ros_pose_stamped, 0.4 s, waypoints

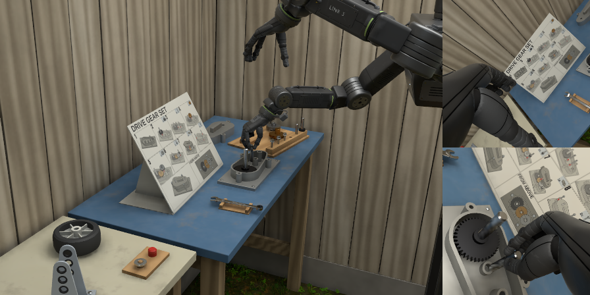R 604 -92 102, 0 0 -100, 92 39 0, 3, tips 13 31 103, 20 44 105, 5 49 105, -8 35 47, -18 34 43. L 512 321 503, 0 0 -100, -90 43 0, 81, tips 13 10 103, 18 -89 104, 3 -90 105, -11 -90 102, -24 -88 86. Base. Camera 357 1631 782, 19 -91 -37, -98 -21 2
right_pose: {position: {x: 0.6040, y: -0.0924, z: 0.1017}, orientation: {x: 0.552, y: 0.834, z: -0.002, w: 0.001}}
right_gripper: {position: 0.0028}
right_thumb: {thumb_x: 0.0131, thumb_y: 0.0309, thumb_z: 0.1035}
right_index: {index_x: 0.0202, index_y: 0.0438, index_z: 0.1049}
right_middle: {middle_x: 0.0050, middle_y: 0.0486, middle_z: 0.1049}
right_ring: {ring_x: -0.0083, ring_y: 0.0351, ring_z: 0.0473}
right_little: {little_x: -0.0183, little_y: 0.0344, little_z: 0.0431}
left_pose: {position: {x: 0.5121, y: 0.3206, z: 0.5033}, orientation: {x: 0.533, y: -0.846, z: 0.002, w: 0.001}}
left_gripper: {position: 0.0806}
left_thumb: {thumb_x: 0.0127, thumb_y: 0.0103, thumb_z: 0.1033}
left_index: {index_x: 0.0177, index_y: -0.0891, index_z: 0.1042}
left_middle: {middle_x: 0.0033, middle_y: -0.0896, middle_z: 0.1052}
left_ring: {ring_x: -0.0105, ring_y: -0.0901, ring_z: 0.1021}
left_little: {little_x: -0.0237, little_y: -0.0879, little_z: 0.0857}
base: {forward: 0.0000, left: 0.0000, turn_left: 0.000}

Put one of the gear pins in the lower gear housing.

right_pose: {position: {x: 0.6047, y: -0.0921, z: 0.0993}, orientation: {x: 0.553, y: 0.833, z: 0.001, w: 0.002}}
right_gripper: {position: 0.0000}
right_thumb: {thumb_x: 0.0138, thumb_y: 0.0390, thumb_z: 0.1010}
right_index: {index_x: 0.0190, index_y: 0.0397, index_z: 0.1033}
right_middle: {middle_x: 0.0048, middle_y: 0.0422, middle_z: 0.1019}
right_ring: {ring_x: -0.0084, ring_y: 0.0348, ring_z: 0.0478}
right_little: {little_x: -0.0177, little_y: 0.0336, little_z: 0.0437}
left_pose: {position: {x: 0.5118, y: 0.3202, z: 0.5035}, orientation: {x: 0.533, y: -0.846, z: 0.001, w: 0.001}}
